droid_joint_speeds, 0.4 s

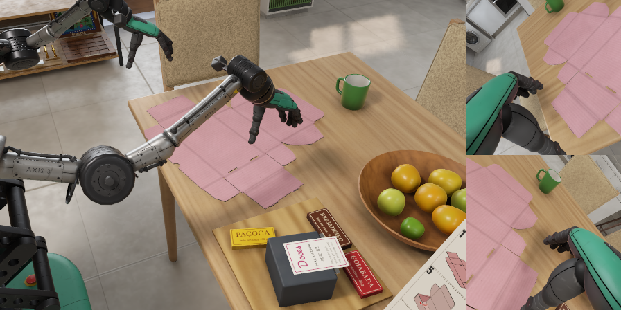R joints 74 14 -23 57 33 -78 -6, 729 -191 923, -1 -1 -100, 95 31 -1, 96, tips 15 -12 123, 21 106 124, 4 106 125, -13 107 122, -28 104 102. L joints 52 36 -25 112 35 -97 33, 565 205 936, 0 0 -100, -100 0 0, 96, tips 15 12 123, 21 -106 124, 4 -106 125, -13 -107 122, -28 -104 102. Torso joints 198. Base. Camera 255 -929 1591, 35 67 -65, 90 -43 3

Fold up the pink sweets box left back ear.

[0.00, -0.04, 0.05, -0.03, -0.01, -0.06, -0.05, 0.00, 0.000, 0.000, 0.000, 0.000, 0.000, 0.000, 0.000, 0.000, 0.000, 0.000, 0.000, 0.000, 0.000, 0.000, 0.000, 0.00, 0.00, 0.00, 0.00, 0.00, 0.00, 0.00, 0.00, 0.000, 0.000, 0.000, 0.000, 0.000, 0.000, 0.000, 0.000, 0.000, 0.000, 0.000, 0.000, 0.000, 0.000, 0.000, 0.000, 0.000, 0.000, 0.000]
